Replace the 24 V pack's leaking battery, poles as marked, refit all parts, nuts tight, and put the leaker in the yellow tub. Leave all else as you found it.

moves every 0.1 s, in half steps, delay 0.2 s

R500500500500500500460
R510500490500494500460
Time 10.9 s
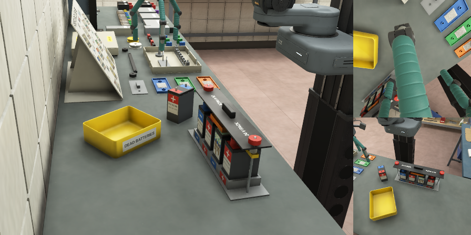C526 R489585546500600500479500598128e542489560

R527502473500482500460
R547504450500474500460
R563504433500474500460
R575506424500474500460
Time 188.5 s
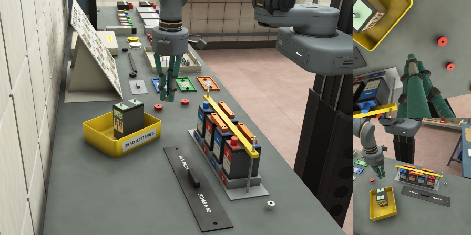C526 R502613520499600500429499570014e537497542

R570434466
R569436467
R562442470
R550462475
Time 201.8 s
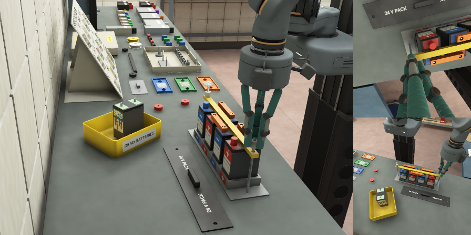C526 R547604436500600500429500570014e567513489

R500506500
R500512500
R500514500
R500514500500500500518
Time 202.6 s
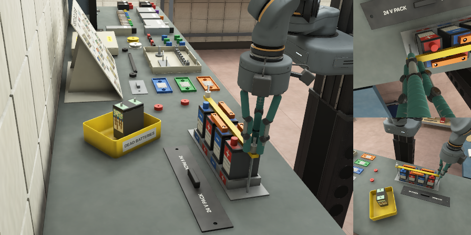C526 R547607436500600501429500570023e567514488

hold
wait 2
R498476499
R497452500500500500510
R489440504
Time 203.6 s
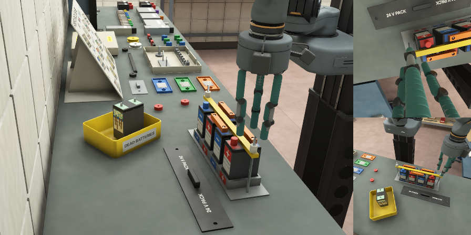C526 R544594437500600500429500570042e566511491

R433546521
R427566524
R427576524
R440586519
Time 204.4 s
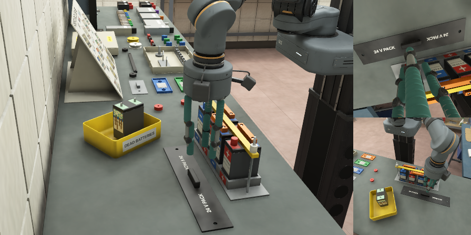C526 R518619445501600501429500570042e548528491

hold
hold
hold
R500512497
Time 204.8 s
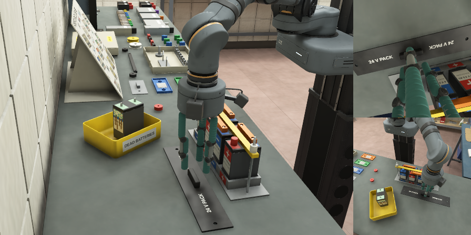C526 R518625445500600501429500570042e548530491

R500526497
R500534500
R500534500
R500528500
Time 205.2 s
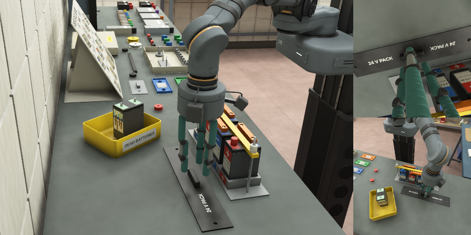C526 R518628445500600501429500570042e547533490

R500520500
R500510500
hold
R500500500
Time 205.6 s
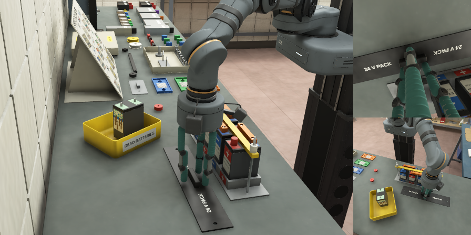C526 R518634445500600501429500570042e547536490

R500500500500500500470
hold
hold
hold
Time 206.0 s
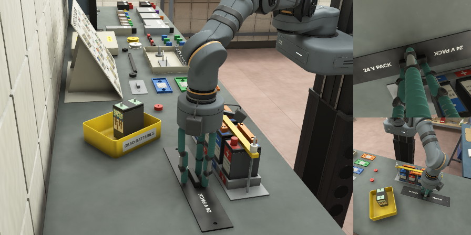C526 R518634445500600501429500570034e547536490

hold
hold
hold
hold
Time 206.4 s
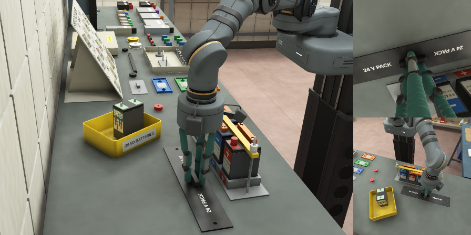C526 R518634445500600501429500570023e547536490

hold
hold
R500478500
R502454501
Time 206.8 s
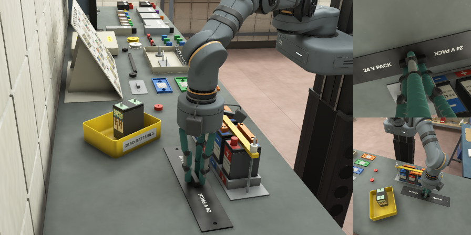C526 R518634445500600501429500570022e547536490

R503426505
R507408508
R512398514500500500500
R517400524
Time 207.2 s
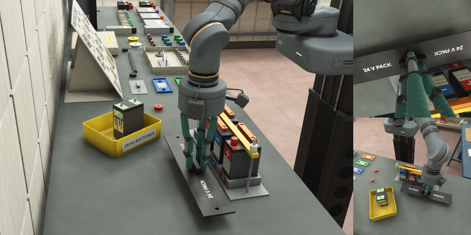C526 R518619446500600500429500570022e549526492

R526408535
R534418544
R542432553
R550444562
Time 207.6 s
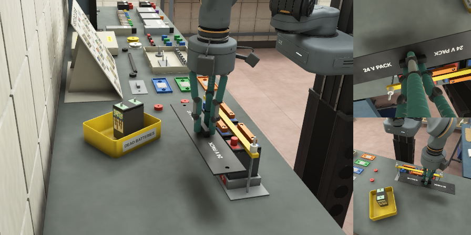C526 R523599453499600499429500570022e554508501

R553458569
R551474568
R540492552
R528510535
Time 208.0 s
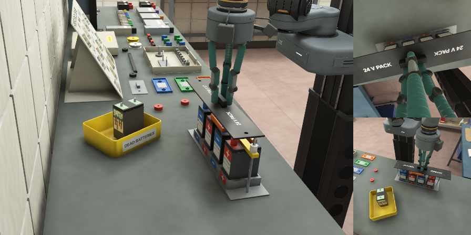C526 R534590467499600499429500570022e562494514

R517526521
R507530511
R502520504
hold
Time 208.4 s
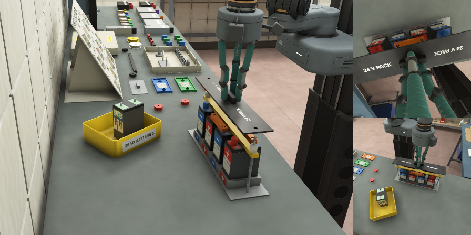C526 R538594473500600500429500570022e564492517

hold
hold
R500500500
R500502500
R503504500
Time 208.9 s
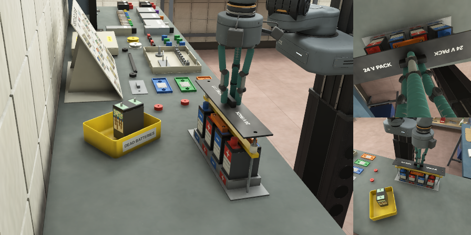C526 R538595473500600500429500570022e563492517

hold
R501502498
R500502500
R500506500
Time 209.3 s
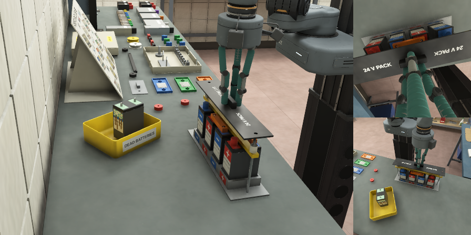C526 R538596473500600500429500570022e563492517

R500508500
R500510500
R500510500
hold
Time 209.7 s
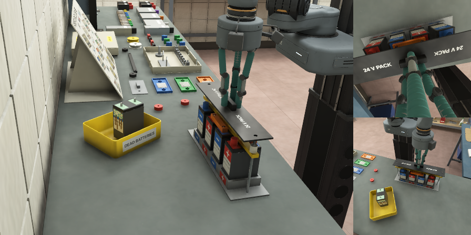C526 R538597472500600500429500570022e563493516

hold
hold
hold
R499506502
R499514502
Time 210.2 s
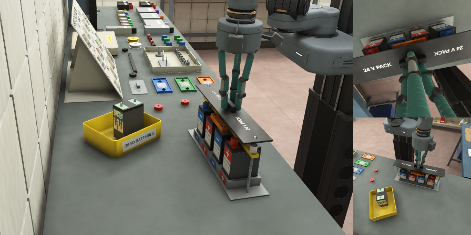C526 R538598472500600500429500570022e563493516

R500516500
R501516498500500500520
hold
R500502500
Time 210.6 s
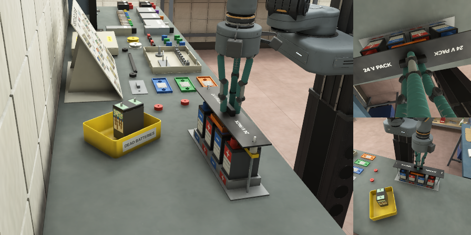C526 R538602473500600500429500570024e562494514

hold
hold
hold
hold
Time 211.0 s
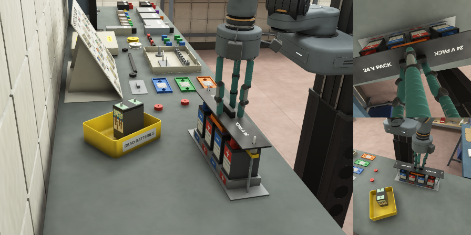C526 R538602473500600500429500570042e562494514

hold
R499480502
R496458505
R489452517
R480456532
R468466551
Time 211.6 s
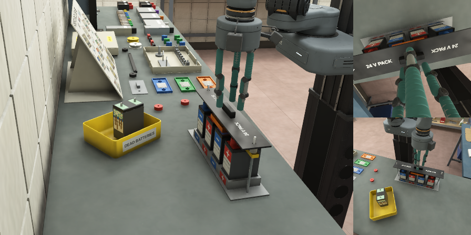C526 R537595474500600500429500570042e563491518

R457480568
R450496580
R446508585
R444516588
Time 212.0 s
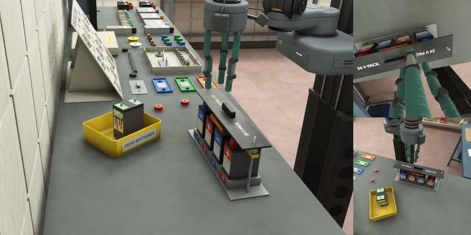C526 R528590488500600500429500570042e560488529

R442522590
R444524588
R445524586
R446528588
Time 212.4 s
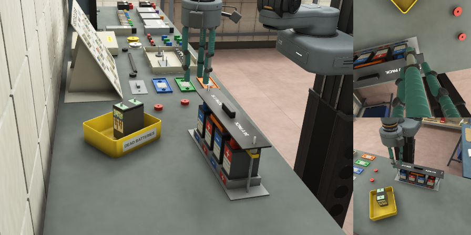C526 R515594507500600500429500570042e552488539

R446532585
R447536583
R449542582
R451554576
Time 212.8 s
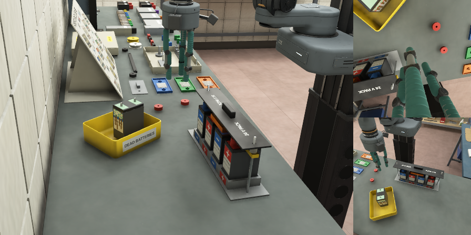C526 R503601526501600500429500570042e543491548

R454562568
R464570556
R474574540
R486566522
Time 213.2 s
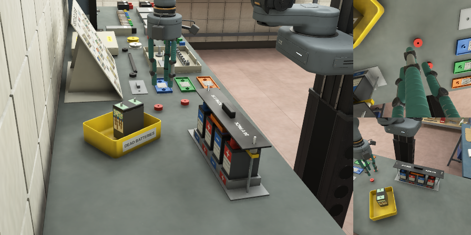C526 R493615541501600500429500570042e530498555

R495550506
R500528500
hold
hold
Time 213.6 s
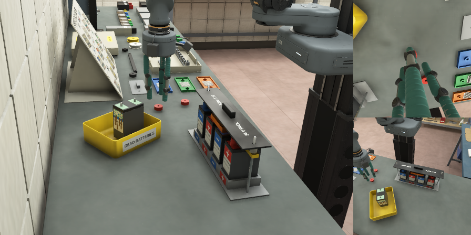C526 R491626544501600501429500570042e524505555

hold
R500512500
R499526502
R499532502
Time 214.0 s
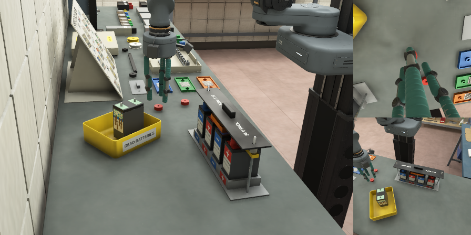C526 R491627544500600500429500570042e523506555

R500530500
R500524500
R500520500
R500512500
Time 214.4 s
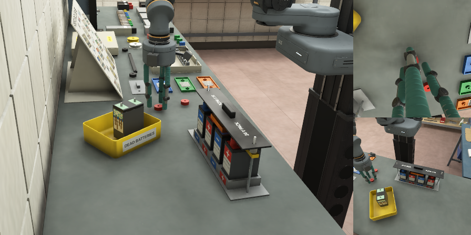C526 R491634544500600501429500570042e520510554

hold
hold
R502498501500500500478
R500500500
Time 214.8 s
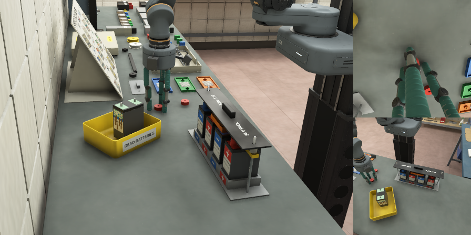C526 R491635544500600501429500570042e520511554

hold
R500500500
hold
hold
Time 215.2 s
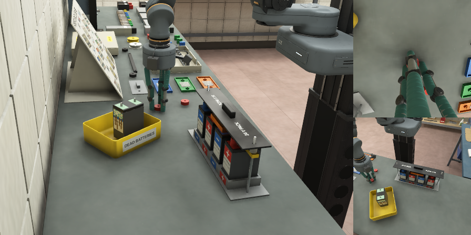C526 R491635544500600501429500570026e520511554

R500500500500500500493
hold
hold
hold
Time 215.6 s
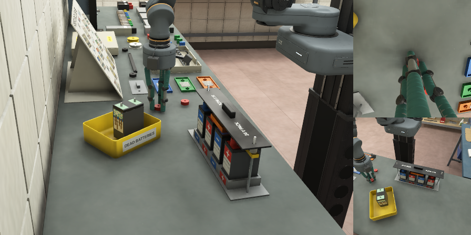C526 R491635544500600501429500570025e520511554

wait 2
R501478498
R501452496
R508428486
R517416472
R524416453
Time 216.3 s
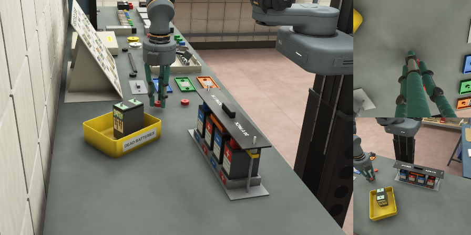C526 R491628543500600500429500570025e525504554

R529422437
R535436426
R540446417
R544456412
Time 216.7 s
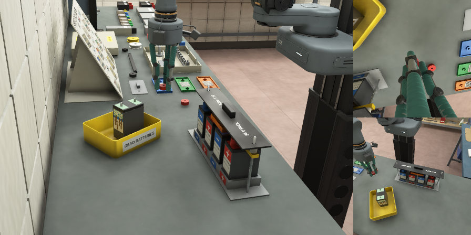C526 R497610532500600500429500570025e537495549

R545462411
R545470411
R544476408
R546480406
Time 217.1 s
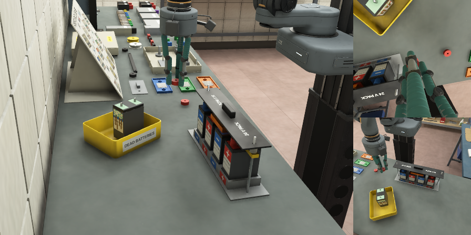C526 R507601514500600501429499570025e546491539

R547482405
R547486405
R546488406
R544490408
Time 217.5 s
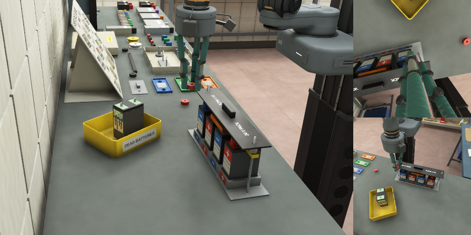C526 R518596493500600501429500570025e553492527

R546490406
R546490406
R547490405
R547490405
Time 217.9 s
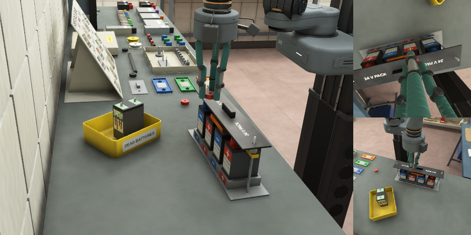C526 R528594473500600501429500570025e558495514

R546490406
R544490408
R545492411
R535502426
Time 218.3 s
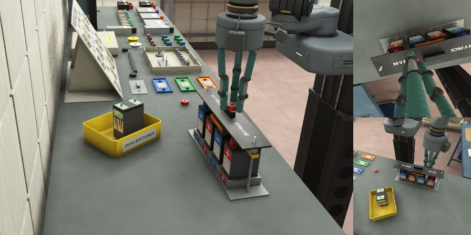C526 R539591452501600501429500570025e564502500

R526512444
R513524467
R507528485
R502518494
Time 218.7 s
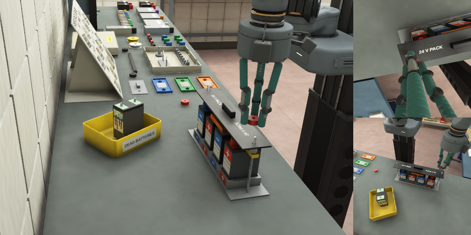C526 R547593437500600501429499570025e568510490

R500506500
hold
hold
hold
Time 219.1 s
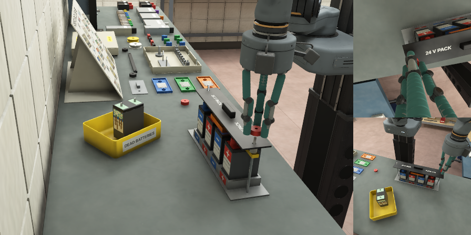C526 R547596436500600500429500570025e568511490

hold
R500502500
R500504500
R498504499
R498504499
R500504500
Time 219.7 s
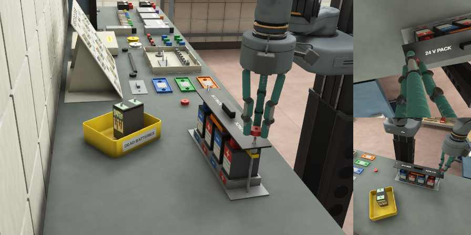C526 R547597436500600500429500570025e568511490

R500504500
R500506500
R500508500
R500508500
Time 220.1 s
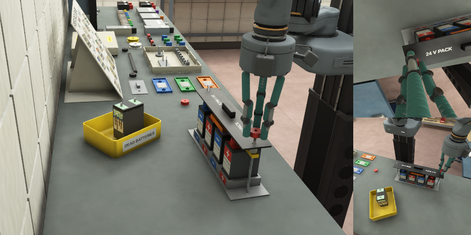C526 R547598436500600500429500570025e567511490

R500510500
hold
hold
hold
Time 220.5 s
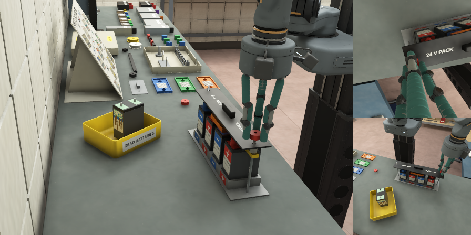C526 R547599436500600500429500570025e567512489

hold
R500502500500478500500
R500502500500454500500
R500500500500428500500
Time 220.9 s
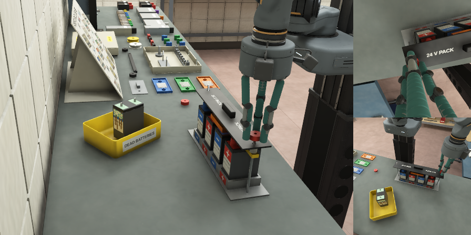C526 R547599436500600500424500565025e567512489

R500500500500410500500
R500500500500402500500
R500500500500400500500
R500500500500400500500
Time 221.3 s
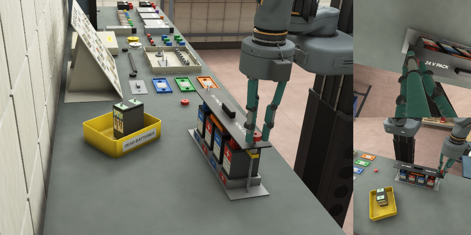C526 R547599436500600500400500507025e567512490

R500500500500398500500
R500500500500398500500
R500500500500400500500
R500500500500400500500
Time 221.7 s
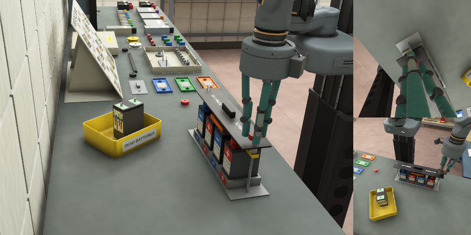C526 R547599436499600500423500436025e566512490

R500500500501398498500
R500500500501400498500
R500500500500404500500
R500500500498420499500
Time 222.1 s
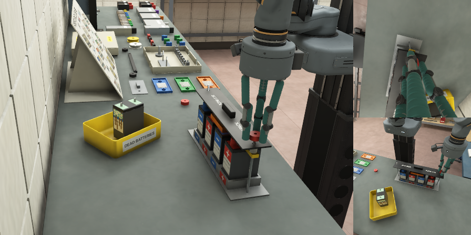C526 R547599436500600500489500401025e566513491

R500500500500442500500
R500504500500468500500
R500508500
R500510500
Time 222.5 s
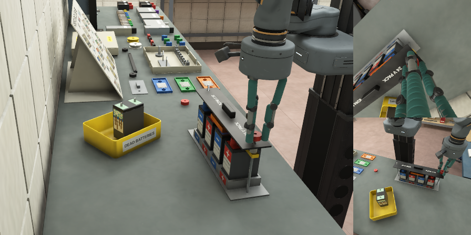C526 R547600436500600500533500406025e565514491

R500510500500504500500
R499506502500522500500
R499506502500546500500
R499506502500574500500
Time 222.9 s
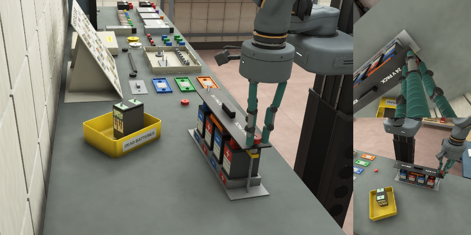C526 R547601436500600500528500404025e565514491

R499506502500598500500
R499506502500606500500
R499506502500606500500
R499506502500606500500
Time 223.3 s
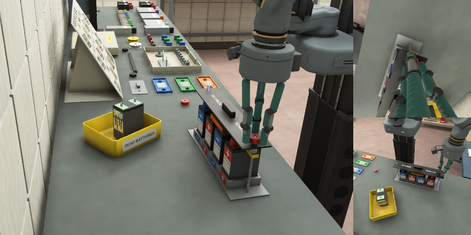C526 R547601436500600499463499407025e566513491

R500506500501608498500
R500506500501608498500
R500504500500608500500
R500504500500608500500
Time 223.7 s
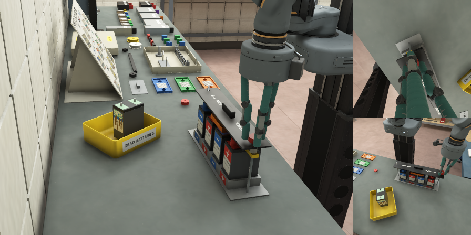C526 R547601436500600500407500462025e566513490

R500504500501608498500
R500504500501608498500
R498504499500608500500
R498504499500608500500
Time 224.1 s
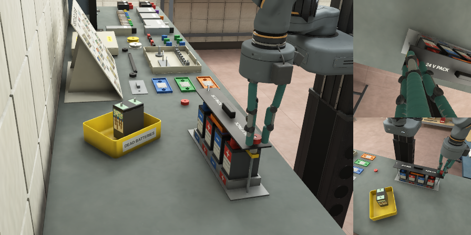C526 R547601436500600500409500541025e567512490

R498504499500608500500
R498504499500606500500
R497504500500608500500
R497504500500608500500
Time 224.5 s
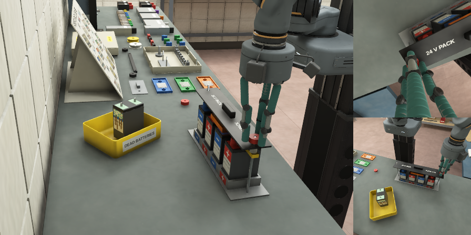C526 R547601436500600500465500594025e568511489

R497504500500608500500
R497504500500608500500
R497504500500610500500
R497504500500608500500
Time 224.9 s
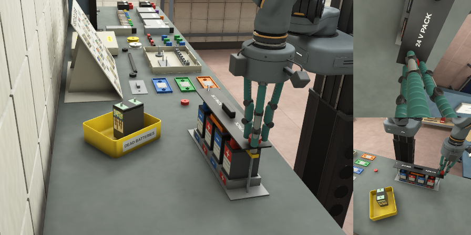C526 R547601436500600500544500590025e569511489

R497504500500606500500
R497504500500606500500
R499504502500608500500
R499504502500610500500
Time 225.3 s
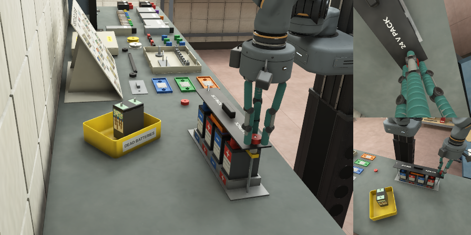C526 R547601436500600500595500531025e570510488

R498504503501604498500
R499504502500584500500
R499504502500562500500
R499504502500536500500
